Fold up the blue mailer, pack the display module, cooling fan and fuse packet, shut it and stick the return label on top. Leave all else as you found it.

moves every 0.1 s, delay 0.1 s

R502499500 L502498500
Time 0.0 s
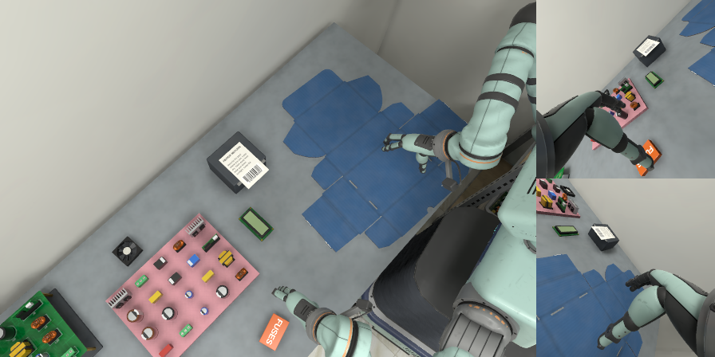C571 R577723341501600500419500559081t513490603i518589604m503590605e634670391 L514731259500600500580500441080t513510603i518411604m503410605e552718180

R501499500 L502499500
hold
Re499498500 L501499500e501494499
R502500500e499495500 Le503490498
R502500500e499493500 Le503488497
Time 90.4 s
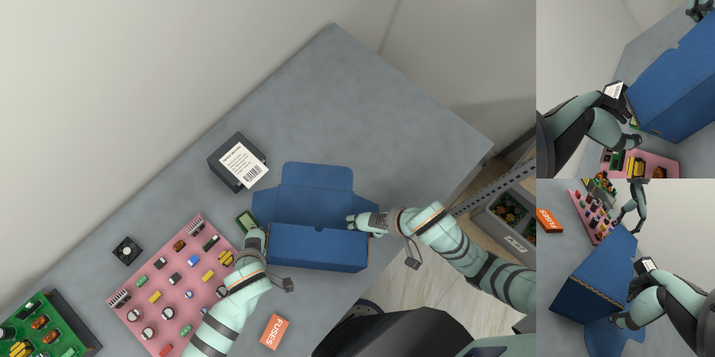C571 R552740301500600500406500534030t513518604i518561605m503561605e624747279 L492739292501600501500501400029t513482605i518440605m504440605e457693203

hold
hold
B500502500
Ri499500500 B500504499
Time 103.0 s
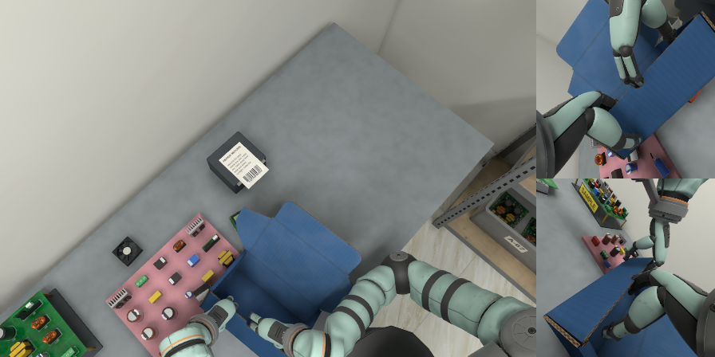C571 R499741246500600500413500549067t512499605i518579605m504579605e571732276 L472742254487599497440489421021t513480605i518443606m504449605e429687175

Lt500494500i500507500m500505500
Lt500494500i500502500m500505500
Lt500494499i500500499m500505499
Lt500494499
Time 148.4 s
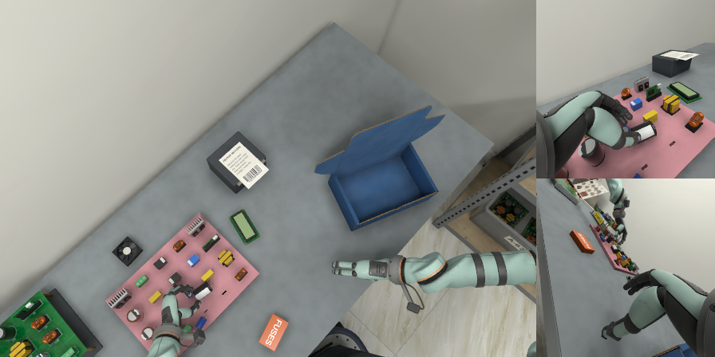C571 R548759279466594506407466516067t512499605i518579605m504579605e654703272 L452756265545583533561499420023t513478605i518442606m504443605e425691167

L500500500499501499500t500505500i500496500m500495500
L500502502497501498500t500507500i500494500m500493500
L500503504495502498500
L500503504494503498500
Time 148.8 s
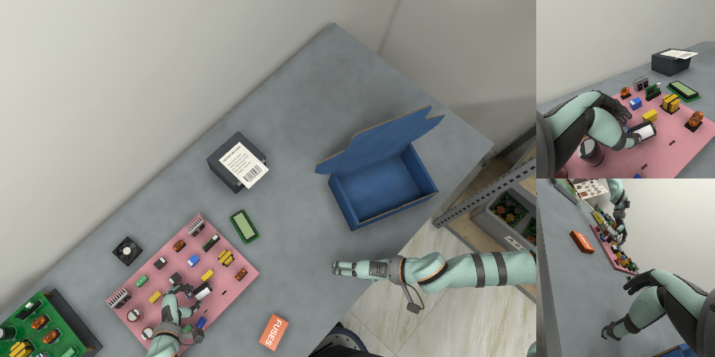C571 R548759279466594506407466516067t512499605i518579605m504579605e654703272 L452757266547583530559495420032t513483605i518438606m504438605e425689170

L501504504495502498500
L502505503
L503506502499500500500
L504505501
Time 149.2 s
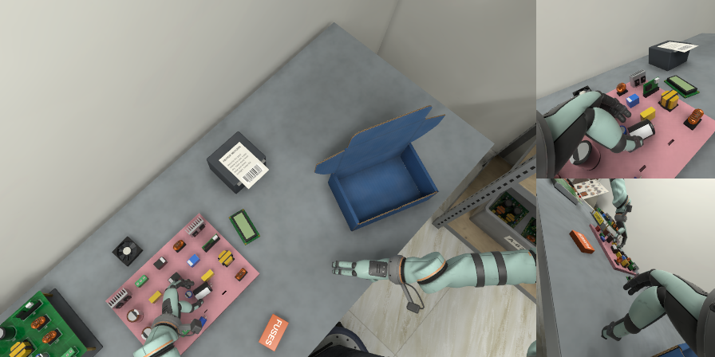C571 R548759279466594506407466516067t512499605i518579605m504579605e654703272 L453760268550583524557489419036t513485605i518436606m504436605e425688175

L505505501
L505506501
L505506501
L505505501
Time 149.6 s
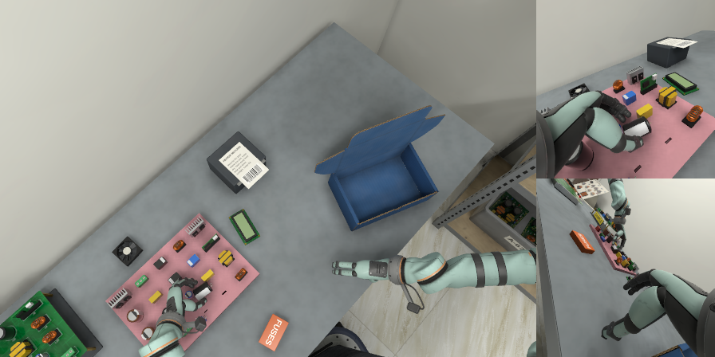C571 R548759279466594506407466516067t512499605i518579605m504579605e654703272 L454763268550583524557489419036t513485605i518436606m504436605e426692176

L503503501
L501501500
hold
hold
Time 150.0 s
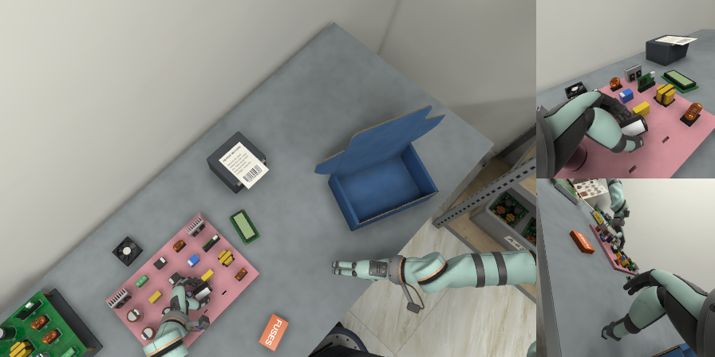C571 R548759279466594506407466516067t512499605i518579605m504579605e654703272 L455765269550583524557489419036t513485605i518436606m504436605e427693176

Lt500496500i500505500m500503500
Lt500494500i500508500m500505500
Lt500494500m500505500
Lt500495500i500508499m500506500
Lt499500500i500503499m500506500
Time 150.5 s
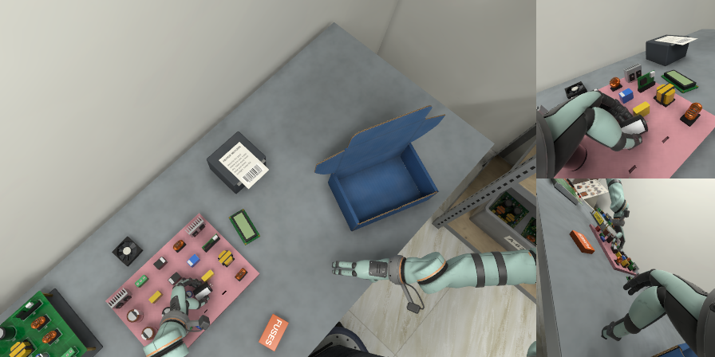C571 R548759279466594506407466516067t512499605i518579605m504579605e654703272 L455765269550583524557489419027t513481605i518442606m504441606e427693176

Lm500506500
Lt500494499i500505499m500500499
Lt501488498i499507499m500500499
L501498498t501484496i499508498m500501498
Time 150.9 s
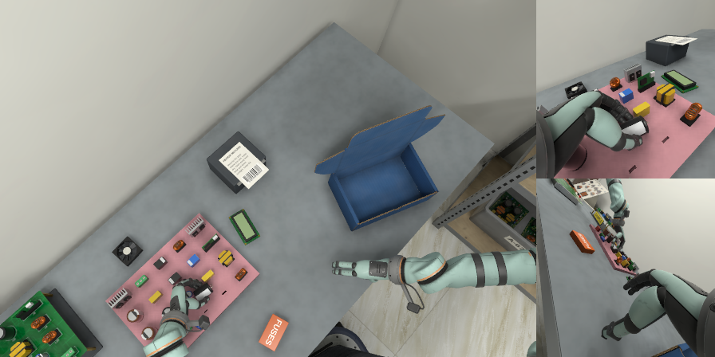C571 R548759279466594506407466516067t512499605i518579605m504579605e654703272 L455765269550583524557489419025t513482605i518445606m504443606e427693176

L502493497t501486497m500503499
L503487497
L504482496i500510497m500504499
L504481495
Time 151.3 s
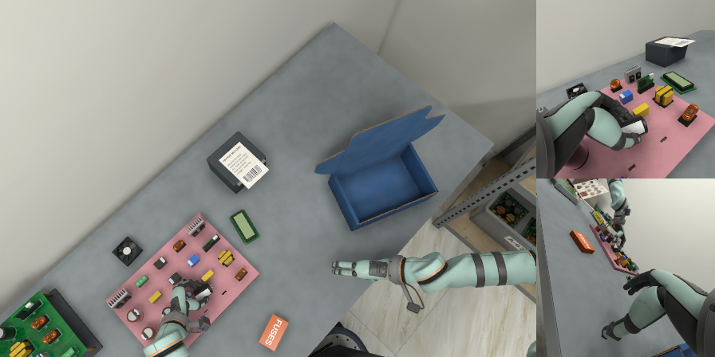C571 R548759279466594506407466516067t512499605i518579605m504579605e654703272 L456761268550583524557489419024t512480605i517444606m504442605e426691175

L503487497
hold
hold
hold
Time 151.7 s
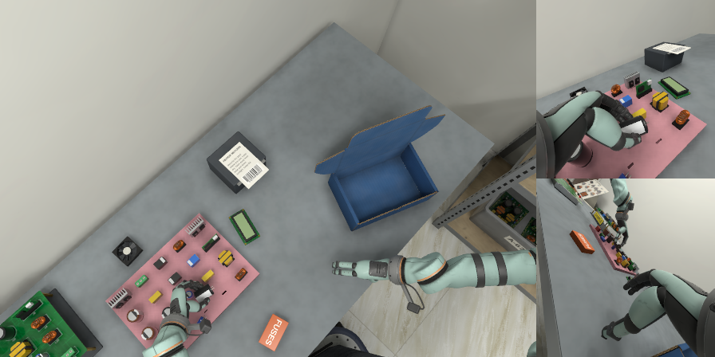C571 R548759279466594506407466516067t512499605i518579605m504579605e654703272 L457758267550584524557489419024t512480605i518444606m504443605e425689174

L501494499502505504500
L502491498505510508500
L503491497507512510500e499495498
L505492497507512512500
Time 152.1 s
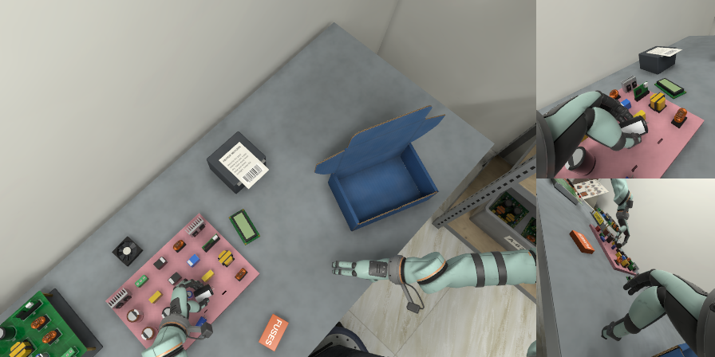C571 R548759279466594506407466516067t512499605i518579605m504579605e654703272 L458755267544587524548500412024t512480605i518444606m504443605e425687173

L506494498507513512500
L506496498508514512500
L505497498508513512500
L505497499507513512500
